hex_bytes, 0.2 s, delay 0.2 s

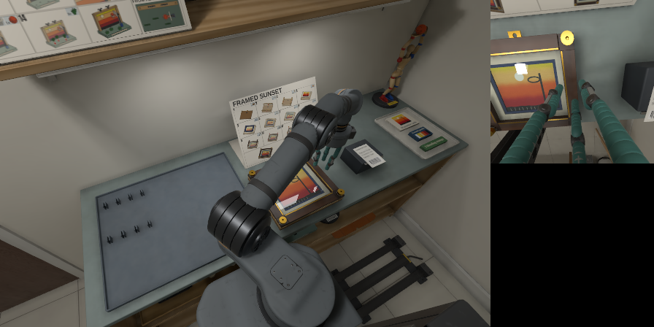R 314 735 614, 0 100 1, 44 -1 90, 40. Base. Head -26 50. Camera 825, 0 77 64, 100 0 0

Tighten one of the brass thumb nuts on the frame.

6D86367FF803807476B07800800800800800
